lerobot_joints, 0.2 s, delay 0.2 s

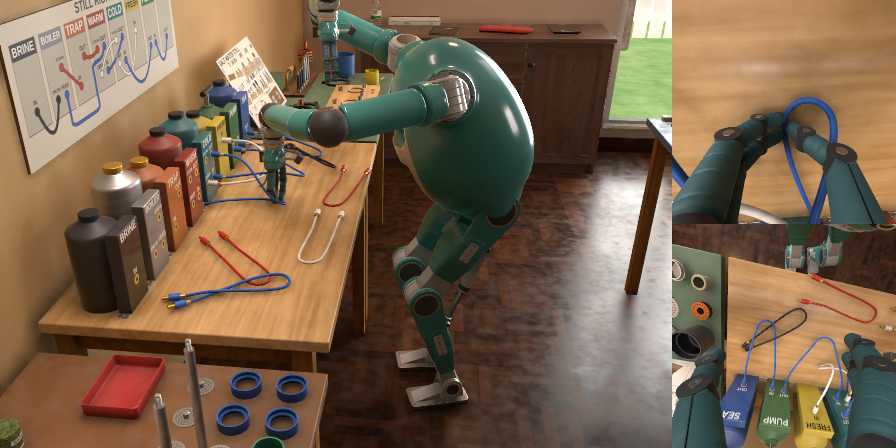R joints 113 72 -40 128 125 -112 2, 327 -177 300, 0 0 -100, 0 100 0, 126, tips 0 -75 146, 12 74 147, -12 74 147. L joints 103 49 -80 96 85 -82 -39, 512 93 18, 2 3 -100, 34 94 3, 2, tips 0 11 147, 12 -8 148, -12 -9 148. Torso joints 401. Base. Camera 525 1862 821, -9 -89 -45, -99 11 -2
{"right_j1.pos": 113.4, "right_j2.pos": 72.4, "right_j3.pos": -40.0, "right_j4.pos": 127.6, "right_j5.pos": 125.3, "right_j6.pos": -111.6, "right_j7.pos": 1.6, "right_grip.pos": 100, "right_thumb_x.pos": 0.0, "right_thumb_y.pos": -74.9, "right_thumb_z.pos": 145.6, "right_index_x.pos": 11.5, "right_index_y.pos": 73.6, "right_index_z.pos": 146.7, "right_middle_x.pos": -11.5, "right_middle_y.pos": 73.6, "right_middle_z.pos": 146.7, "left_j1.pos": 102.5, "left_j2.pos": 48.8, "left_j3.pos": -79.9, "left_j4.pos": 96.4, "left_j5.pos": 85.1, "left_j6.pos": -81.8, "left_j7.pos": -39.3, "left_grip.pos": 2, "left_thumb_x.pos": 0.0, "left_thumb_y.pos": 11.0, "left_thumb_z.pos": 147.1, "left_index_x.pos": 11.5, "left_index_y.pos": -8.2, "left_index_z.pos": 147.5, "left_middle_x.pos": -11.5, "left_middle_y.pos": -8.5, "left_middle_z.pos": 147.8, "t1.pos": 400.7, "forward.pos": 0.0, "left.pos": 0.0, "turn_left.pos": 0.0}

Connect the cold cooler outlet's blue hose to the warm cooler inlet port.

{"right_j1.pos": 113.5, "right_j2.pos": 72.4, "right_j3.pos": -39.9, "right_j4.pos": 127.6, "right_j5.pos": 125.3, "right_j6.pos": -111.6, "right_j7.pos": 1.7, "right_grip.pos": 100, "right_thumb_x.pos": 0.0, "right_thumb_y.pos": -74.9, "right_thumb_z.pos": 145.6, "right_index_x.pos": 11.5, "right_index_y.pos": 73.6, "right_index_z.pos": 146.8, "right_middle_x.pos": -11.5, "right_middle_y.pos": 73.6, "right_middle_z.pos": 146.8, "left_j1.pos": 102.9, "left_j2.pos": 49.1, "left_j3.pos": -79.6, "left_j4.pos": 96.8, "left_j5.pos": 85.5, "left_j6.pos": -82.4, "left_j7.pos": -39.2, "left_grip.pos": 0, "left_thumb_x.pos": 0.0, "left_thumb_y.pos": 4.6, "left_thumb_z.pos": 144.0, "left_index_x.pos": 11.5, "left_index_y.pos": -2.7, "left_index_z.pos": 145.6, "left_middle_x.pos": -11.5, "left_middle_y.pos": -3.6, "left_middle_z.pos": 145.5, "t1.pos": 400.6, "forward.pos": 0.0, "left.pos": 0.0, "turn_left.pos": 0.0}
